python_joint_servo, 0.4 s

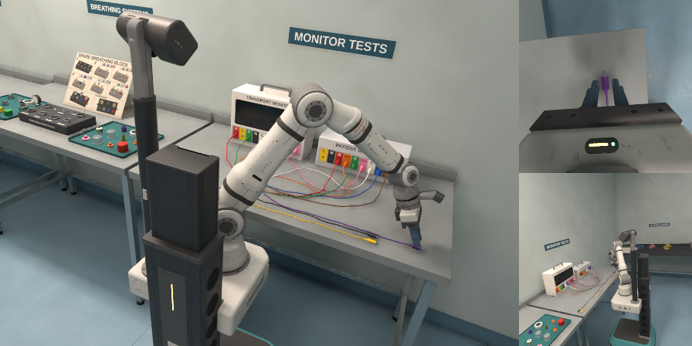R joints 59 26 103 -26 32 53, 324 -539 854, -2 -42 -91, -100 4 0, 25. Torso joints 351. Base. Camera -748 -417 1557, 82 32 -47, 40 -91 7
arm.servo_j([1.028, 0.459, 1.799, -0.452, 0.566, 0.928])
arm.gripper.move(0.025)
torso.move(0.351)
base.move(0.000, 0.000, 0.000)

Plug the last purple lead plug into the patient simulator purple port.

arm.servo_j([1.028, 0.489, 1.812, -0.488, 0.530, 0.975])
